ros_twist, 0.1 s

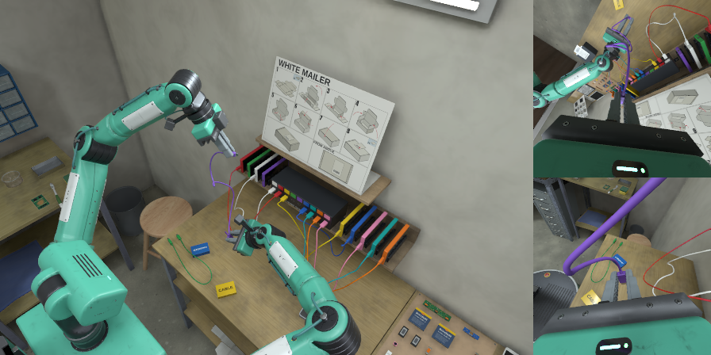R 546 83 240, -10 80 -59, 89 34 31, 15. L 561 67 619, 27 -38 -89, 83 56 1, 7. Base. Camera 72 -541 1256, 52 50 -69, 69 -73 -1

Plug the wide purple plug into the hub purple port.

right_twist: {linear: {x: 0.064, y: -0.036, z: 0.010}, angular: {x: -0.46, y: -0.48, z: 0.34}}
right_gripper: {position: 0.000}
left_twist: {linear: {x: 0.060, y: 0.045, z: -0.153}, angular: {x: -0.01, y: -0.01, z: 0.40}}
left_gripper: {position: 0.000}
cmd_vel: {linear: {x: 0.000, y: 0.000}, angular: {z: 0.00}}
